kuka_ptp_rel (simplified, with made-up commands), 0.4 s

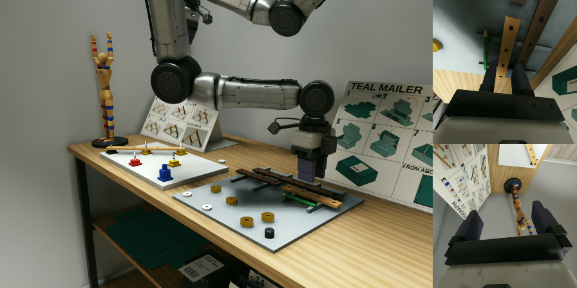R joints 54 -17 -57 73 39 -90 10, 494 236 396, 15 34 -93, -85 53 6, 94. L joints 14 2 -110 95 13 -89 -31, 18 -93 75, 0 0 -100, 63 -78 0, 30. Torso joints 542. Camera -702 146 336, 97 -3 -25, -3 -100 -1

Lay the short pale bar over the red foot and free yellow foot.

R: PTP_REL {A1 -0.03, A2 0.07, A3 0.00, A4 0.10, A5 0.01, A6 -0.05, A7 0.01}
L: PTP_REL {A1 -0.15, A2 -0.37, A3 -0.08, A4 -0.75, A5 -0.07, A6 0.27, A7 -0.06}
